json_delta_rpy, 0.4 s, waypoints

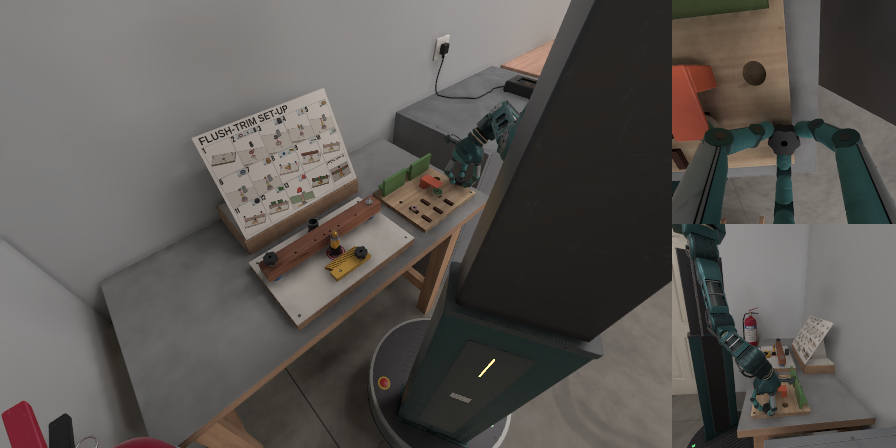R 457 107 23, 0 0 -100, 42 -91 0, 30, tips 0 -23 152, 20 12 152, -20 12 152. Base. Camera -474 179 709, 63 28 -72, 36 -93 -5

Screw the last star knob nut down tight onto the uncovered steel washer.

{"arm": {"position": {"x": -25.8, "y": 26.2, "z": 50.3}, "rotation": {"roll": 0.1, "pitch": -0.1, "yaw": 4.0}, "grip": 0.10, "thumb": {"thumb_x": 0.0, "thumb_y": 15.6, "thumb_z": -7.3}, "index": {"index_x": -19.9, "index_y": -11.4, "index_z": -11.1}, "middle": {"middle_x": 20.8, "middle_y": -12.1, "middle_z": -11.4}}}
